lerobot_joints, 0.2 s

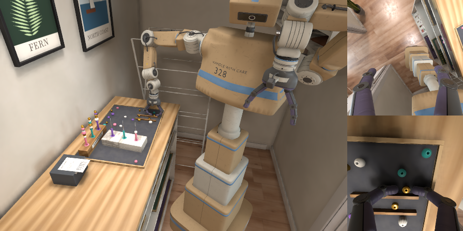R joints 64 87 -134 111 -21 -20 -21, 107 -495 6, 0 0 -100, -51 86 0, 26, tips 0 -22 130, 0 21 130. L joints 144 29 -112 107 -84 46 -109, 333 237 456, 0 0 -100, 0 -100 0, 126, tips 0 75 146, 0 -74 147. Torso joints 671. Base. Camera 978 363 806, -66 -52 -54, -64 77 4
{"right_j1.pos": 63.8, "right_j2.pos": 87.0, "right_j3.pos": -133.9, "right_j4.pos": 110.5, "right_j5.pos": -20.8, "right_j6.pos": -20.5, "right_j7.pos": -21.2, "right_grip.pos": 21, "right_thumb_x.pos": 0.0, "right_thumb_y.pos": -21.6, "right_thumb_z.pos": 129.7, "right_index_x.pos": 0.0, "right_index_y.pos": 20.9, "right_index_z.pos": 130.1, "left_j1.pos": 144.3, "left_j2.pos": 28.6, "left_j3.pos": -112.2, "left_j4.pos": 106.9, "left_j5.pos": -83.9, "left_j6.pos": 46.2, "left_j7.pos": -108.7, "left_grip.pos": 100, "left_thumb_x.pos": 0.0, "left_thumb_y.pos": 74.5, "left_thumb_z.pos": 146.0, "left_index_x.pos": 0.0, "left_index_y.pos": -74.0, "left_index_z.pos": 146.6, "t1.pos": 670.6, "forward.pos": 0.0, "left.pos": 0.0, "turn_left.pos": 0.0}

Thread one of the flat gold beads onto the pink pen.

{"right_j1.pos": 63.5, "right_j2.pos": 86.7, "right_j3.pos": -134.1, "right_j4.pos": 110.1, "right_j5.pos": -20.4, "right_j6.pos": -20.3, "right_j7.pos": -21.1, "right_grip.pos": 5, "right_thumb_x.pos": 0.0, "right_thumb_y.pos": -17.0, "right_thumb_z.pos": 130.5, "right_index_x.pos": 0.0, "right_index_y.pos": 16.8, "right_index_z.pos": 131.0, "left_j1.pos": 144.3, "left_j2.pos": 28.6, "left_j3.pos": -112.2, "left_j4.pos": 106.8, "left_j5.pos": -83.9, "left_j6.pos": 46.2, "left_j7.pos": -108.7, "left_grip.pos": 100, "left_thumb_x.pos": 0.0, "left_thumb_y.pos": 74.5, "left_thumb_z.pos": 146.0, "left_index_x.pos": 0.0, "left_index_y.pos": -74.0, "left_index_z.pos": 146.6, "t1.pos": 670.3, "forward.pos": -0.1, "left.pos": -0.1, "turn_left.pos": 0.0}
